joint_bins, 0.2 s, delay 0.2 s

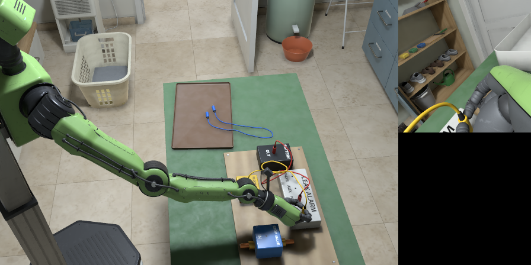R joints 36 41 36 -25 106, 620 -675 74, 81 -6 -59, -11 -99 -4, 1, tips 19 35 107, 19 57 109, 6 45 63, -10 43 56. Torso joints 757. Base. Camera -133 -1194 1336, 39 57 -72, 81 -59 -3

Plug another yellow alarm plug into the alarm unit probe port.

141 125 102 144 119 0 128 128 128 128 128 128 128 128 128 128 128 128 128 128 128 128
